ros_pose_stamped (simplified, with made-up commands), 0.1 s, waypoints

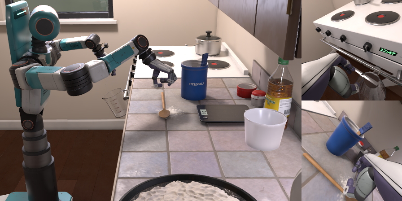R 664 -180 996, 6 -12 -99, 99 9 5, 7, tips 17 29 103, 18 66 104, 6 36 85, -9 31 77, -18 32 69. L 353 435 870, 16 -40 -90, -50 -82 28, 34, tips 15 -23 122, 23 -72 123, 6 -72 123, -9 -32 78, -18 -32 70. Camera 619 -1641 1519, -1 93 -37, 100 1 -1
right_pose: {position: {x: 0.6639, y: -0.1797, z: 0.9963}, orientation: {x: 0.675, y: 0.735, z: -0.025, w: 0.063}}
right_gripper: {position: 0.0069}
right_thumb: {thumb_x: 0.0175, thumb_y: 0.0291, thumb_z: 0.1031}
right_index: {index_x: 0.0180, index_y: 0.0657, index_z: 0.1039}
right_middle: {middle_x: 0.0063, middle_y: 0.0362, middle_z: 0.0855}
right_ring: {ring_x: -0.0089, ring_y: 0.0313, ring_z: 0.0773}
right_little: {little_x: -0.0182, little_y: 0.0317, little_z: 0.0695}
left_pose: {position: {x: 0.3533, y: 0.4352, z: 0.8704}, orientation: {x: 0.945, y: -0.242, z: 0.128, w: 0.179}}
left_gripper: {position: 0.0342}
left_thumb: {thumb_x: 0.0151, thumb_y: -0.0228, thumb_z: 0.1222}
left_index: {index_x: 0.0233, index_y: -0.0719, index_z: 0.1234}
left_middle: {middle_x: 0.0064, middle_y: -0.0721, middle_z: 0.1229}
left_ring: {ring_x: -0.0087, ring_y: -0.0316, ring_z: 0.0779}
left_little: {little_x: -0.0183, little_y: -0.0325, little_z: 0.0697}

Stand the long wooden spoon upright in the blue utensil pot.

right_pose: {position: {x: 0.6559, y: -0.1899, z: 0.9643}, orientation: {x: 0.702, y: 0.712, z: -0.002, w: 0.001}}
right_gripper: {position: 0.0098}
right_thumb: {thumb_x: 0.0177, thumb_y: 0.0273, thumb_z: 0.1045}
right_index: {index_x: 0.0174, index_y: 0.0679, index_z: 0.1056}
right_middle: {middle_x: 0.0062, middle_y: 0.0364, middle_z: 0.0856}
right_ring: {ring_x: -0.0087, ring_y: 0.0310, ring_z: 0.0783}
right_little: {little_x: -0.0179, little_y: 0.0320, little_z: 0.0709}
left_pose: {position: {x: 0.3537, y: 0.4354, z: 0.8707}, orientation: {x: 0.945, y: -0.242, z: 0.123, w: 0.180}}
left_gripper: {position: 0.0344}
left_thumb: {thumb_x: 0.0152, thumb_y: -0.0229, thumb_z: 0.1222}
left_index: {index_x: 0.0233, index_y: -0.0721, index_z: 0.1234}
left_middle: {middle_x: 0.0064, middle_y: -0.0726, middle_z: 0.1230}
left_ring: {ring_x: -0.0087, ring_y: -0.0315, ring_z: 0.0775}
left_little: {little_x: -0.0180, little_y: -0.0327, little_z: 0.0703}
